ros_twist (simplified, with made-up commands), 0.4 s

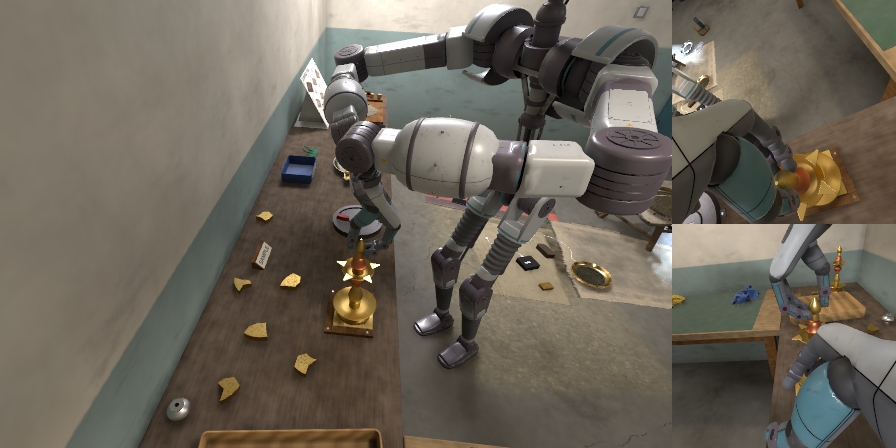R 545 48 222, -43 41 -81, 69 73 -1, 29, tips 21 24 153, 22 92 155, 9 54 93. L 696 196 258, 35 -15 -92, 86 -33 38, 21, tips 22 -34 153, 34 -75 155, 9 -77 155. Base. Camera 1062 763 839, -36 -70 -61, -90 43 4

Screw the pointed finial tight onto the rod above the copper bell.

right_twist: {linear: {x: 0.000, y: 0.000, z: 0.000}, angular: {x: 0.00, y: 0.00, z: 0.00}}
right_gripper: {position: 0.029}
right_thumb: {thumb_x: 0.000, thumb_y: 0.000, thumb_z: 0.000}
right_index: {index_x: 0.000, index_y: 0.000, index_z: 0.000}
right_middle: {middle_x: 0.000, middle_y: 0.000, middle_z: 0.000}
left_twist: {linear: {x: -0.001, y: 0.003, z: 0.001}, angular: {x: 0.01, y: 0.00, z: -0.47}}
left_gripper: {position: 0.006}
left_thumb: {thumb_x: 0.000, thumb_y: 0.000, thumb_z: 0.000}
left_index: {index_x: 0.000, index_y: 0.000, index_z: 0.000}
left_middle: {middle_x: 0.000, middle_y: 0.000, middle_z: 0.000}
cmd_vel: {linear: {x: 0.000, y: 0.000}, angular: {z: 0.000}}
